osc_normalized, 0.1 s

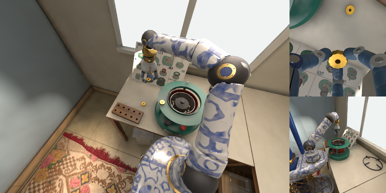R 490 302 1009, 0 0 -100, 11 99 0, 23, tips 0 -20 146, 17 9 146, -17 9 146. Base. Camera 35 174 1516, 53 18 -83, 32 -95 -1

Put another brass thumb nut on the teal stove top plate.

[0.032, -0.120, 0.040, 0.001, 0.004, 0.232, 0.88, 0.000, 0.000, 0.000, 0.000, 0.000, 0.000, 0.000, 0.000, 0.000, 0.000, 0.000, 0.000]
